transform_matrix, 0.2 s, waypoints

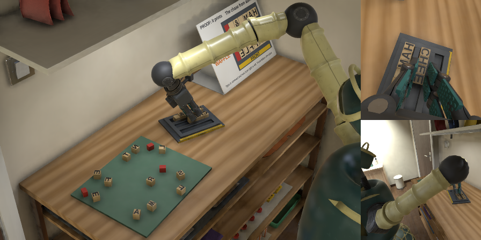R 716 -251 56, -24 -44 -86, -88 48 0, 21. Base. Camera -11 1078 1150, 41 -69 -60, -86 -51 0
matrix: -0.416 -0.876 -0.243 0.716 -0.756 0.482 -0.442 -0.251 0.505 0.000 -0.863 0.056; gripper: 0.021
base: 0.000 0.000 0.000

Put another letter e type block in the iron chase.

matrix: -0.416 -0.876 -0.242 0.716 -0.758 0.482 -0.440 -0.253 0.502 0.000 -0.865 0.054; gripper: 0.013
